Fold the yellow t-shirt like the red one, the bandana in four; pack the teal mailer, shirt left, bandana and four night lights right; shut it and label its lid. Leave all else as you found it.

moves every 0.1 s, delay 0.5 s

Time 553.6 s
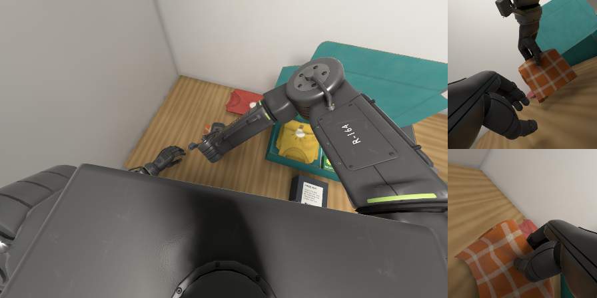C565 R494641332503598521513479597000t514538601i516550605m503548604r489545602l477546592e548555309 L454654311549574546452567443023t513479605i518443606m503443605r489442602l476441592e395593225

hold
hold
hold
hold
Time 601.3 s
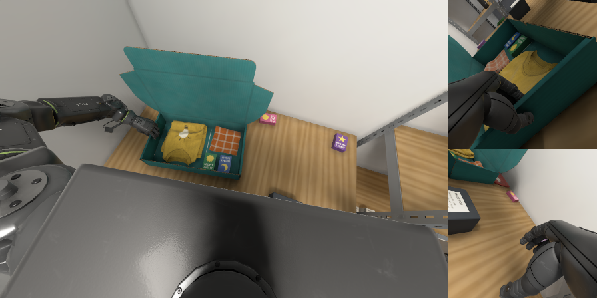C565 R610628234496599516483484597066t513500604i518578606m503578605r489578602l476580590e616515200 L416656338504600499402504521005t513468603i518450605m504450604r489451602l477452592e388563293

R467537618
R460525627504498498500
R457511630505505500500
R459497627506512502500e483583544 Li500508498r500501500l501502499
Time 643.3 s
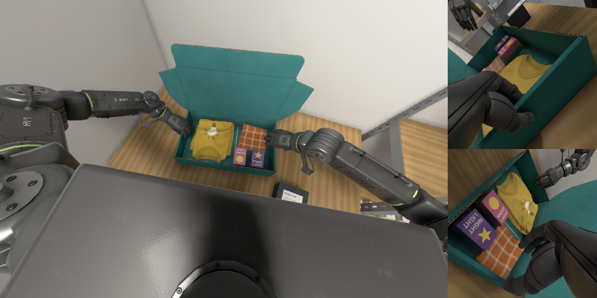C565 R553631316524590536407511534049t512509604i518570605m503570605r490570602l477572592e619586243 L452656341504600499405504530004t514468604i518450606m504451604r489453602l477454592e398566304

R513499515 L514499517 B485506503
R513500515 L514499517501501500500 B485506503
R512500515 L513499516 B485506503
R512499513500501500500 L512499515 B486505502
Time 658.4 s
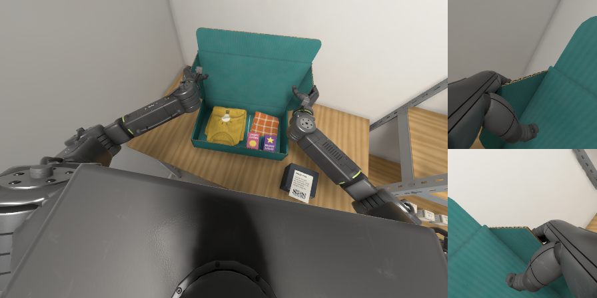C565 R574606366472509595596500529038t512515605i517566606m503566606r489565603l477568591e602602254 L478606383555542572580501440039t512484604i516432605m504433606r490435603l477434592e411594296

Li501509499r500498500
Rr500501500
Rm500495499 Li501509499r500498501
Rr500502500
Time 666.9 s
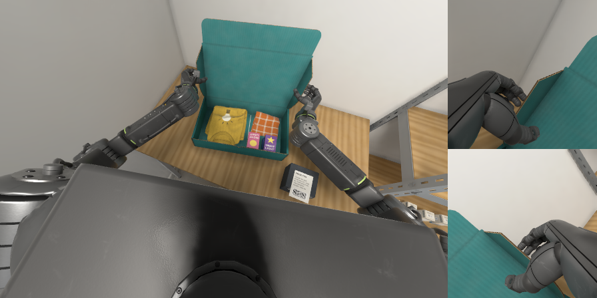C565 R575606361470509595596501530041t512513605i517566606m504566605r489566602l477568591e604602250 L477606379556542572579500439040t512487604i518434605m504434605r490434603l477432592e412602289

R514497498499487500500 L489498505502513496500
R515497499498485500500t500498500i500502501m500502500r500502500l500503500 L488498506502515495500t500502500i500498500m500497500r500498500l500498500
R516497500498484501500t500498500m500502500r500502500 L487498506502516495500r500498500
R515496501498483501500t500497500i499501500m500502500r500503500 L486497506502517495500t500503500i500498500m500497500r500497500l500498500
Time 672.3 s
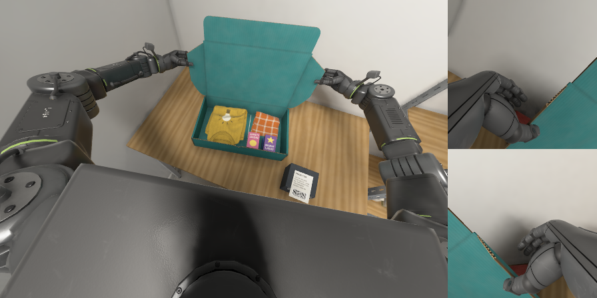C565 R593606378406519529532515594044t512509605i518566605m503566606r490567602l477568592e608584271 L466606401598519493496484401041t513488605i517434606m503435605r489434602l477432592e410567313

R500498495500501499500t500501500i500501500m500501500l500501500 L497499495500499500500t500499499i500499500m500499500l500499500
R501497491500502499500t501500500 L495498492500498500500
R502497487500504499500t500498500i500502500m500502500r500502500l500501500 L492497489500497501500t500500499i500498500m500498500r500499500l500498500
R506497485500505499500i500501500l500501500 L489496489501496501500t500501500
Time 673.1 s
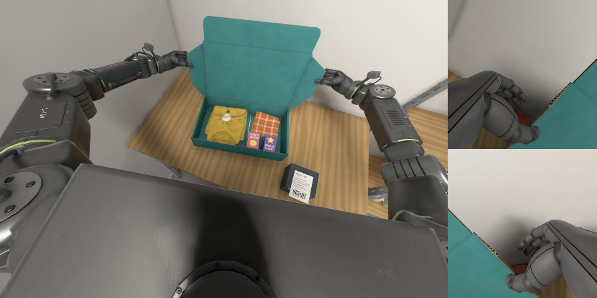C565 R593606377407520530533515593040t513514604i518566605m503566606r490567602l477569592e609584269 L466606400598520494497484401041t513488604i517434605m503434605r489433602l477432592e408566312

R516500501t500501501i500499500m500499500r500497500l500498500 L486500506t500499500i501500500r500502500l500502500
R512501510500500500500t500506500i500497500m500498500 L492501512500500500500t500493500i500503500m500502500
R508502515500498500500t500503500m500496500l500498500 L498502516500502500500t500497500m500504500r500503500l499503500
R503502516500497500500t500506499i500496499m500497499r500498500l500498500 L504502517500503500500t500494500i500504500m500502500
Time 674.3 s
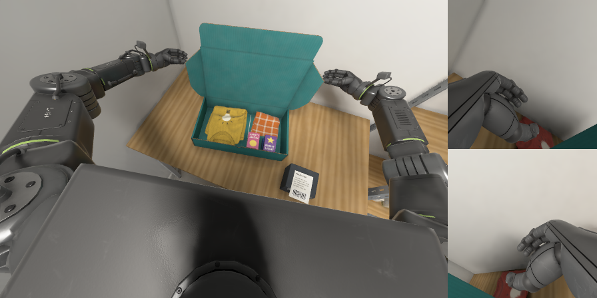C565 R602606377408521533537515592036t513516604i518564605m503564605r490565602l477567592e609582271 L458606405598520498501485401035t513484604i518437605m503435605r489435602l477434592e411567313

hold
hold
hold
hold
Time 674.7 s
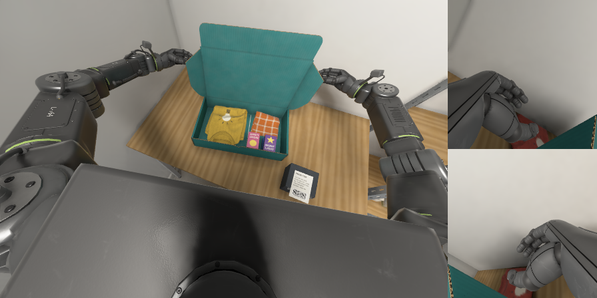C565 R597606379407520531534516593030t513520604i518561605m503562605r490563602l477565592e608582273 L464606404598520495498484401033t512483604i518438605m503437605r490437602l477435592e413567314

L500499498
L500499497
hold
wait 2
R499498498
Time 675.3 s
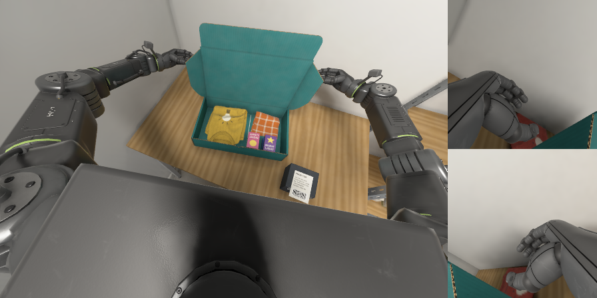C565 R596606379407520530533516593033t513517604i518562605m503563605r490563602l477565592e608582273 L465606404598520494497484401034t513484604i518437605m503438605r490437602l477435592e413567314

R499496498501499498500
R499493497501498496500
R499489497502498495500i500501500
R498485496502497493500
R497482496502496491500t500499500m500501500r500501500
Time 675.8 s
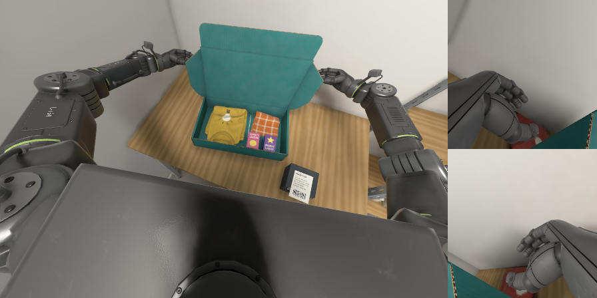C565 R596606379407520530533516593033t513517604i518562605m503563605r490563602l477565592e608582273 L465606404598520494497484401034t513484604i518437605m503438605r490437602l477435592e412567314

R496479495502495488500
R495476495503495487500l500501500
R494474495504494485500
R493474495504494485500t500499501i500501500r500501500
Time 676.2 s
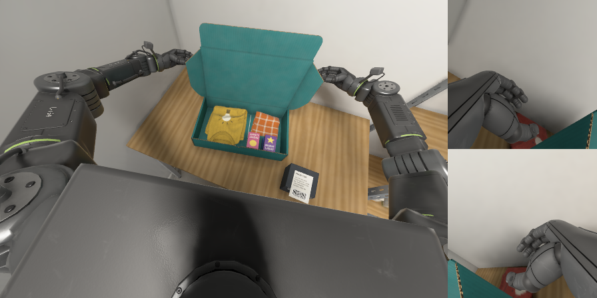C565 R596604379407524529532513594034t513517604i518563605m503563605r490563602l477565592e609581273 L465606404598520494497484401034t513484604i518437605m503438605r490437602l477435592e412567314

R493474496503493485500
R492475496503494485500t500499500m500501500
R492476496503495485500
R491476496504496484500
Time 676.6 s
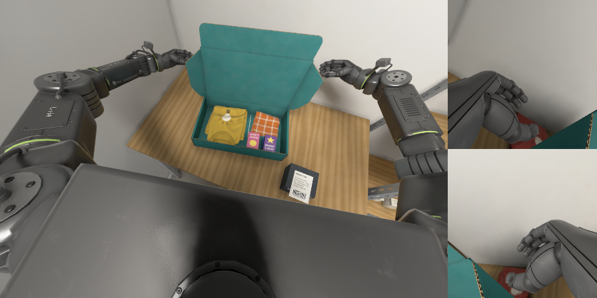C565 R594598378410535525529506596035t513516604i518563605m503563605r490564602l477566592e612578271 L465606404598520494497484401034t513484604i518437605m503438605r490437602l477435592e412567314

R489475496504498484500
R487474497503500484500
R484474499503501484500e506478500
R482474500503502484500e505476502
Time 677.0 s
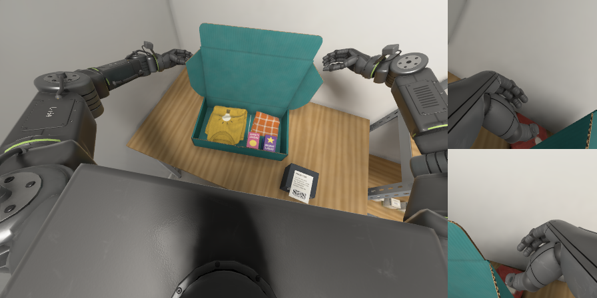C565 R592590376416550520522498597037t512515605i518564605m503564605r490564602l477566592e615572270 L465606404598520494497484401034t513484604i518437605m503438605r490437602l477435592e412567314

R480476501504502483500
R478479502504502483500
R475483502504502484500
R474487502503502485500t500503500i500497500m500497500r500497500l500498500
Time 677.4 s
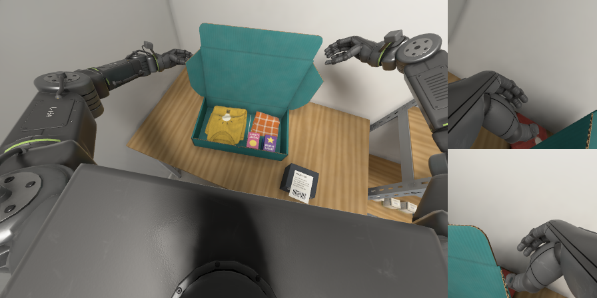C565 R589582376426564521519490598037t512514604i518564605m503564605r490564602l477566592e618566269 L465606404598520494497484401034t513484604i518437605m503438605r490437602l477435592e412567314

R473493502503502487500t500504500i500498500m500499500l500497500
R474500502503502489500t501511498i500494499m500497499r500495500l500495500
R476507502502501491500t500503500i500496500m500495500r500496500
R478510502502501493500t500503500i500498500m500498500r500496500l500496500
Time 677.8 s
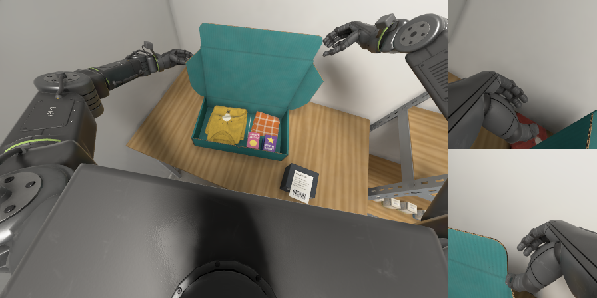C565 R583575377440576526519483597037t512514604i518564605m503564605r490564602l477566592e620559269 L465606404598520494497484401034t513484604i518437605m503438605r490437602l477435592e412567314

R483509501t501509498i500495499m500496499l500498500
R488507500501501497500t500499500i500501500m500499500
Rt500506499i500496500m500497500
R497502499t499496502i500501501m500499501
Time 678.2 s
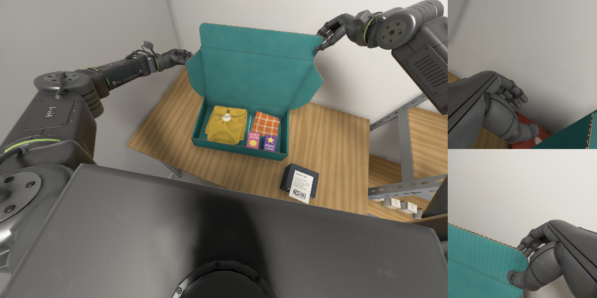C565 R575574378453583529518477595027t513521603i518559605m503562605r490560602l477562592e618556272 L465606404598520494497484401034t513484604i518437605m503438605r490437602l477435592e413567314

Rt500503500i500499500m500499500
Rt500496501i500501500
hold
hold
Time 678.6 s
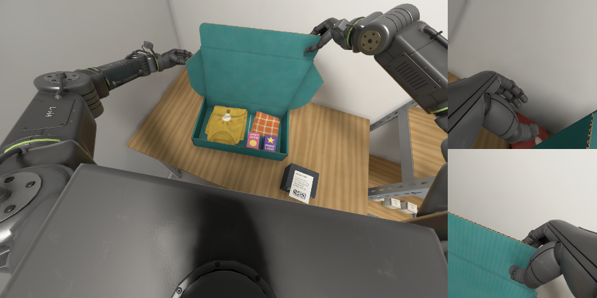C565 R569577379458585531518474595021t513525603i518557605m503558605r490557602l477560592e617557275 L465606404598520494497484401034t513484604i518437605m503438605r490437602l477435592e412567314

Rt500504500i500496500m500496500r500495500l500495500
hold
R501499499i500496500m500496500r500494500l500495500
Rt500504500i500496500m500495500r500494500l500495500
Ri500496500r500494500l500495500
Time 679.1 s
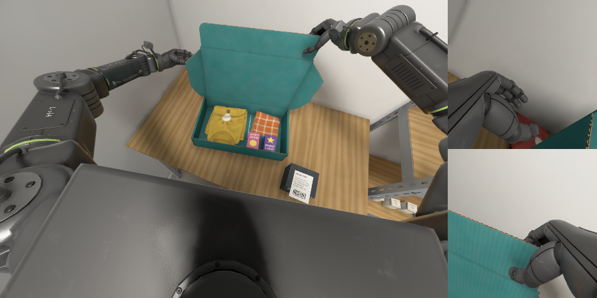C565 R569578379458585531518474595021t513523604i518557605m503557605r490557602l477560592e616557275 L465606404598520494497484401034t513484604i518437605m503438605r490437602l477435592e412567314

R500499498t500503500i500496500m500495500r500494500l500495500
Rt500504500i500496500m500495500r500494500l500495500
Ri500496500m500495500l500495500
Rt499504500i500495500m500495500l500495500
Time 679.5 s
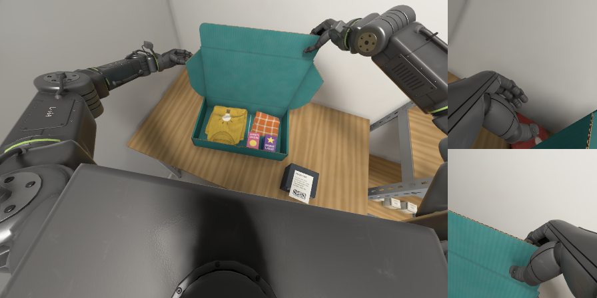C565 R569578379458585531518474595014t513527604i518553605m503553605r490552602l477555592e616557275 L465606404598520494497484401034t513484604i518437605m503438605r490437602l477435592e412567314

Rt499501500i500495500
R500500498503500500500t500506498i500497499m500499499r500497499l500497500
R500500498506500499500t502519492i499492496m500497497
R500500497511500498500t504529485i499487493m500494496
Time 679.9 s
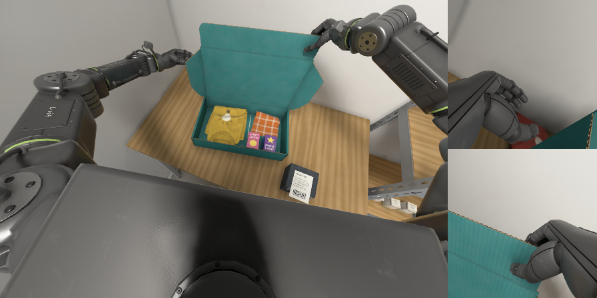C565 R569577379458585531518474595005t513530604i518548605m503547605r490545603l477548592e616557275 L465606404598520494497484401034t513484604i518437605m503438605r490437602l477435592e412567314

R500500497515500497500t504530483i499485492m501493496r501495498l501498499
R499500495518500497500t503529484i497483492m501492496l501497499
R499500494520500497500
R498500493520500497500
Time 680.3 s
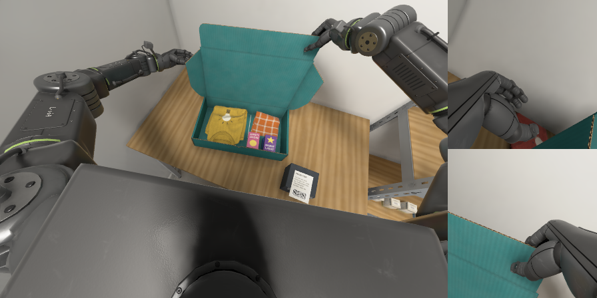C565 R569577379458585532518474595000t513531605i518545606m503544605r490542603l477543592e616557275 L465606404598520494497484401034t513484604i518437605m503438605r490437602l477435592e412567314

R498501494521500496500
R498501493522500496500
R498502492524500496500
R498502490525500496500
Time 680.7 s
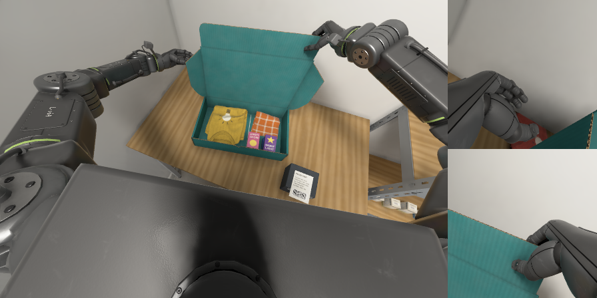C565 R569578379461581544517459590000t513534604i516545605m504543604r489541602l477542592e618561272 L465606404598520494497484401034t513484604i518437605m503438605r490437602l477435592e412567314

R498503489526500496500m500495498
R498503490525501496500
R499505490524501496500
R499505491522501496500
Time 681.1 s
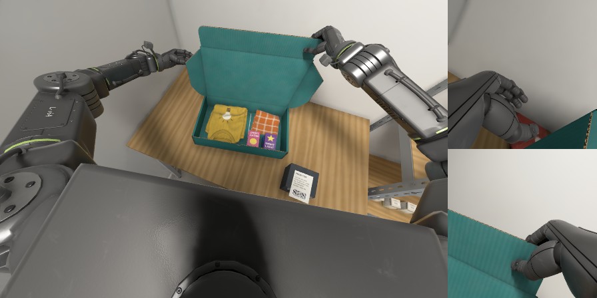C565 R569578378464571561514440579000t514533604i518545605m504542604r490540602l477541592e618569267 L465606404598520494497484401034t513484604i518437605m503438605r490437602l477435592e412567314

R500505492519501497500
R500504494515502498500
R501503496511502499500
hold
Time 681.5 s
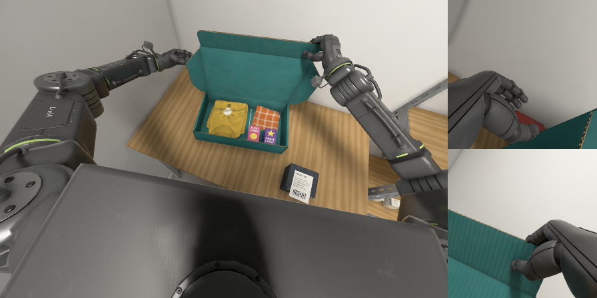C565 R568578375466554577510421560000t514533604i518545605m503542605r490540602l477541592e614585261 L465606404598520494497484401034t513484604i518437605m503438605r490437602l477435592e412567314

R501500499505501500500
hold
hold
Rt501530484m501495497
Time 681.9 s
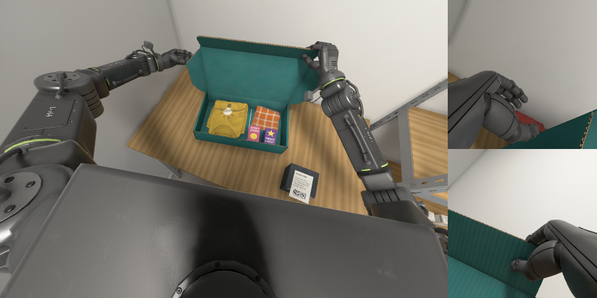C565 R568579373468539586507410543000t514533604i518545605m503542605r490539602l477541592e603600256 L465606404598520494497484401034t513484604i518437605m503438605r490437602l477435592e413567314

hold
hold
R500500498
R501504497505501501500
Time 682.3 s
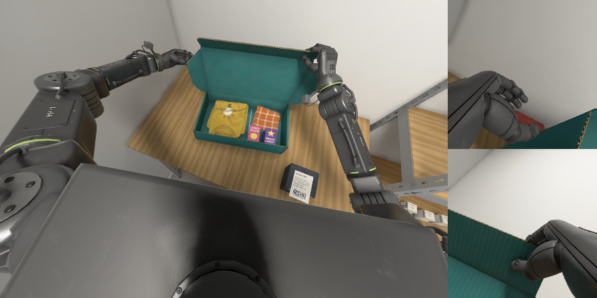C565 R568580373469535588506408539000t514533604i518545605m503542605r490540602l477541592e599604255 L465606404598520494497484401034t513484604i518437605m503438605r490437602l477435592e413567314

R500506496507501500500
R500507495509501499500
R500508496511501499500
R500510496514501498500e449527500
R500512496516501498500e442526503
R500513496517501498500e440522506
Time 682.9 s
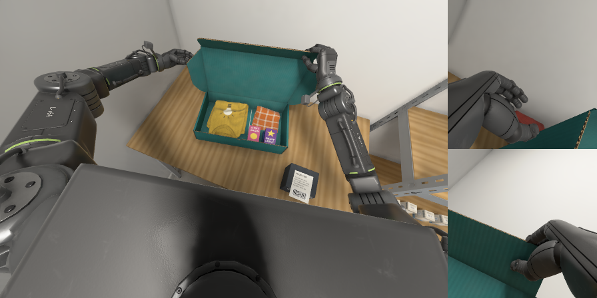C565 R568581372469535589507408538000t514533604i518545605m503542605r490540602l477541592e598605255 L465606404598520494497484401034t513484604i518437605m503438605r490437602l477435592e413567314

R500515496518500498500
R501516497518500498500t500528484i498482491m501493496r501495498l502498499
R501518498518500497500
R501518499518501498500e476499516
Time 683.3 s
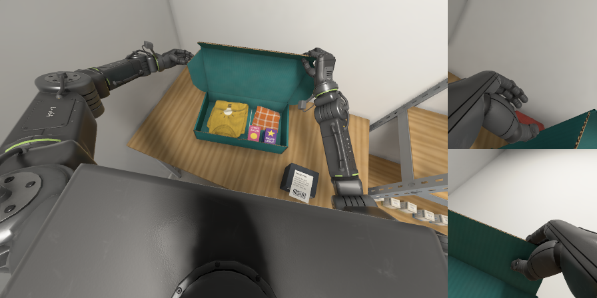C565 R568582371470525592505404528000t514534604i518545605m503542605r490540602l477541592e589612254 L465606404598520494497485401034t513484604i518437605m503438605r490437602l477435592e413567315

R501518500517501498500t501526486i499481490m500491495r501493496e488496517
R502518501516500499500e497494517
R502518503514500499500e500493519
R503518504513500499500
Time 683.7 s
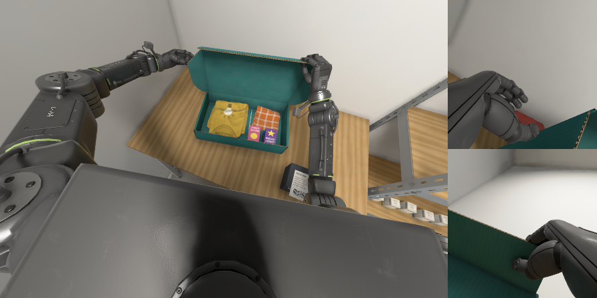C565 R568585370470508595501400509000t514535604i518546606m504544605r489542603l477543592e572618256 L465606404598520494497485401034t513484604i518437605m503438605r490437602l477435592e414567315

R503516504510500499500t501525486i499482491r503491496
R503514504508500499500
R502511503505500500500e505492513
R502509502503499500500e507494509
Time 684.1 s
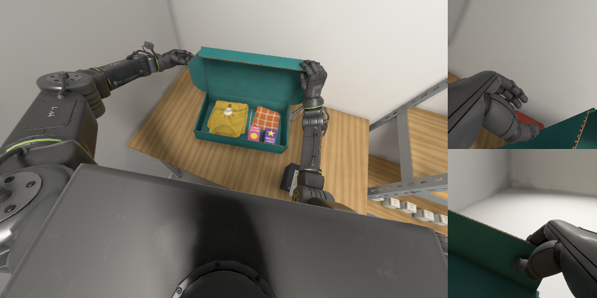C565 R568588370471489595497401488000t513536603i518546605m504545606r488543603l477544592e567617261 L465606404598520494497485401034t513484604i518437605m503438605r490437602l477435592e414568316

R502507501501499501500e506496505
R502506501
Ri500484493r501490495
hold
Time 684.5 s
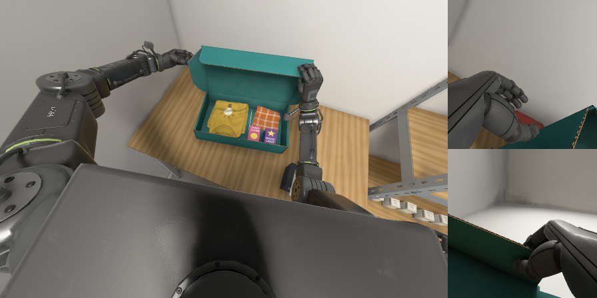C565 R568592371471476593495404474000t512535604i517545605m504545606r489545604l477544593e567614267 L465606404598520494497485401034t513484604i518437605m503438605r490437602l477435592e414567315

hold
R502507501499499501500r502489494
R503509502500499501500t502521490i500488494m500493496r502493497l501497499
R503508502t500507497i500496498m500497499r501497499l500499500e506496504
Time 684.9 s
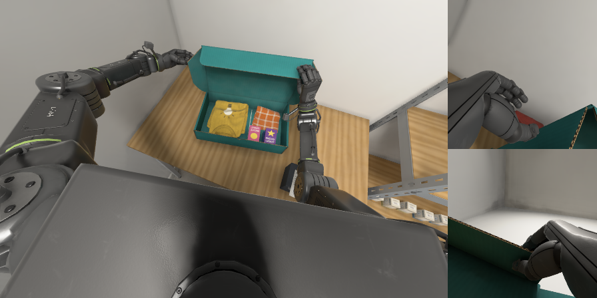C565 R568593371470473592494405470000t512535604i516544605m504545605r490545604l477545593e568613269 L465606404598520494497485401034t513484604i518437605m503438605r490437602l477435592e414567315

R502504500497499501500t500499500i499501500m500501500r501500500l500501500e508500497
R502497497493499502500i498501500m500501500r500501500l500501500e508507484
R501491494488499503500m500499499r500499499
R500485492484499504500t500499500i500499499m500499499r500499499l500500499
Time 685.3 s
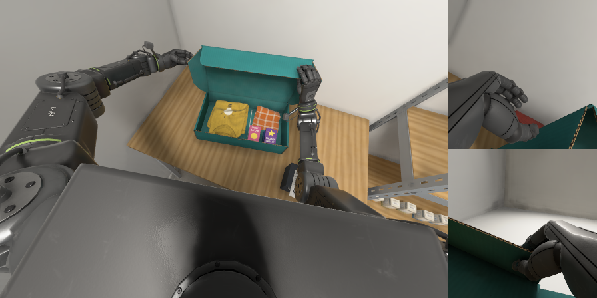C565 R568593371470473591494405470000t512535604i517544605m504545605r488545603l477545593e569612270 L465606404598520494497485401034t513484604i518437605m503438605r490437602l477435592e414567315

R500481492481500504500t500497500i500500499m500501499r500501499l500502500e514510468
R500480494479500505500t500491500i500507499m500508499r501508499l500513499
R500480494478500505500t501496500i500502499m500503499r501505498l500506499
R500480494478500505500t501493501i501506499m499506499r501507499l501506499
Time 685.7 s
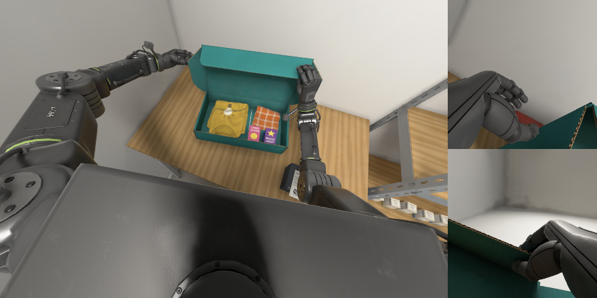C565 R568594372470473591494405470001t512534604i517547606m504548606r488548604l476547593e570612269 L465606404598520494497484401034t513484604i518437605m503438605r490437602l477435592e414567315

R499481492479500504500t501489501i501510499m499508500r501508499l500507499
R500485492485500503500t500489500i501512499m499510500r500509500l500509500
R502489493491499502500t500497500i500501500m500501500r500501500l500502500
R505490493494499502500t500496500i500501501m500503500r500503500l500503500
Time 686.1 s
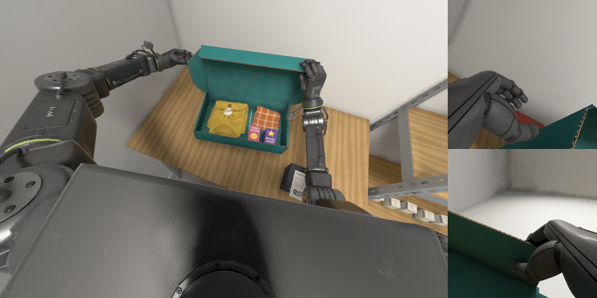C565 R568589370470492595498400491009t512530604i517552606m504551606r488551603l477552593e574616258 L465606404598520494497484401034t513484604i518437605m503438605r490437602l477435592e413567315

R508488493494498502500r500503500l500503500
R512484490492498502500
R516480488490497503500t500498500i500501500m500502500
R518480487488497504500m500501500
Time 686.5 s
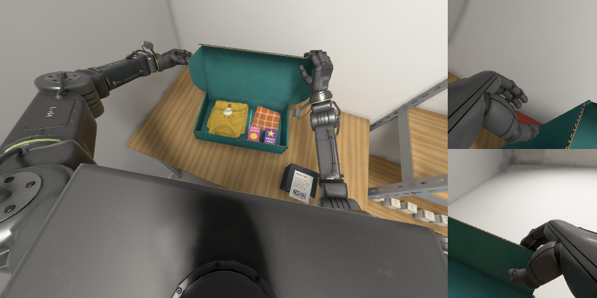C565 R568583368470513595503401515030t513519605i518562604m503561605r490561602l477562592e583615251 L465606404598520494497484401034t513484604i518437605m503438605r490437602l477435592e413567314

R520483488486496505500
R522490490484494507500
R524497494483493509500
R526502498483492511500
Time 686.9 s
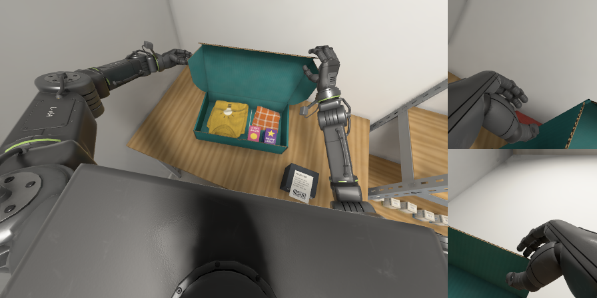C565 R570580366468520593505403523035t513516605i518563605m503563605r489564602l477566592e591612249 L465606404598520494497484401034t513484604i518437605m503438605r490437602l477435592e413567314

R528507501483492512500
R529510504484492512500
R529512507484492512500m500499500
R529514510483492511500
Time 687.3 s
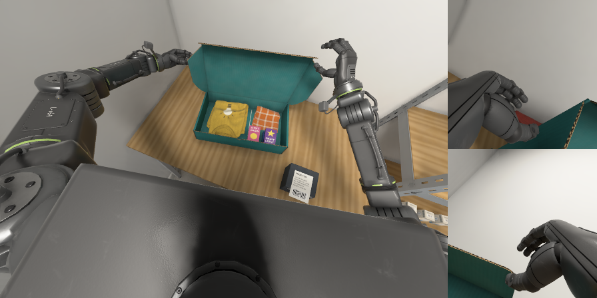C565 R576575362463532587509408538037t513515605i518564605m503564605r489564602l477566592e607601246 L465606404598520494497485401034t513484604i518437605m503438605r490437602l477435592e413567315

R530516511483493511500
R529517512483493511500
R527518512483493511500
R523519513483492511500 L500499499501500500500
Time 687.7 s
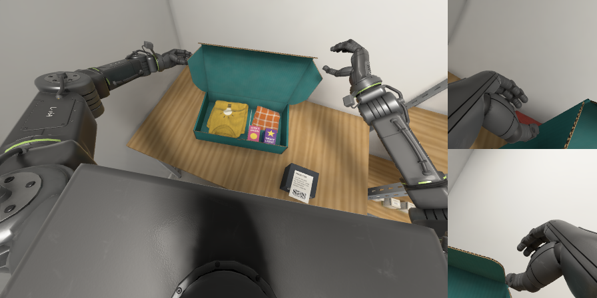C565 R584577362450542575516419556037t513515605i518564605m503564605r489564602l477566592e619585245 L465606404598520494497484401034t513484604i518437605m503438605r490437602l477435592e413567315

R520520513483492511500t500501500i500499500r500499500l500499500
R515520512483493512500 L499500499502500499500
R511519511483494512500 L499500499503500499500
R506518510486496514500 L499499499505500499500
